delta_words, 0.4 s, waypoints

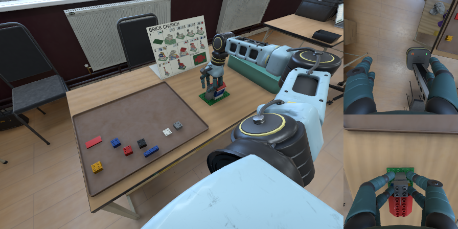R 193 463 572, -6 100 -3, -56 -1 83, 22, tips 18 -19 131, 19 19 131, -19 21 132, -19 -21 132. L -483 241 -65, 0 100 0, 72 0 70, 112, tips 19 66 131, 19 -66 131, -19 -66 131, -19 66 131. Head -44 50. Camera 556, 0 77 64, 100 0 0

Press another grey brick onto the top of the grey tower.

R down 4 tipright 1 open 1i500501500m500475490r500525490 L near 1 tipaway 0
